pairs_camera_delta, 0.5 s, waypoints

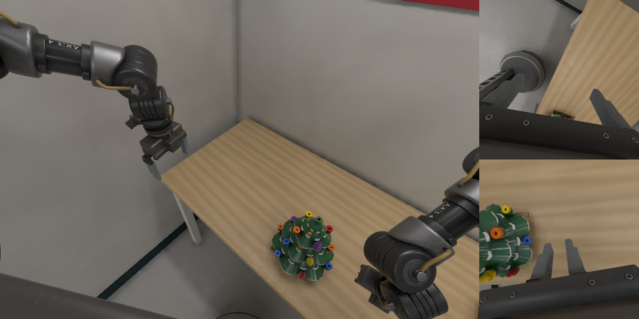R 355 339 565, 19 42 89, 81 44 -39, 22. L -206 9 635, 0 67 74, 52 -63 58, 110. Base. Camera 813, 0 -67 -74

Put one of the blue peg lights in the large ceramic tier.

R: position x=+110 y=+23 z=-49 rotation rx=-0.1 ry=+23.5 rz=+25.4 | L: position x=-1 y=+0 z=+0 rotation rx=+0.0 ry=-0.5 rz=-0.5 | base forward=+0 left=+0 turn_left=+0.0
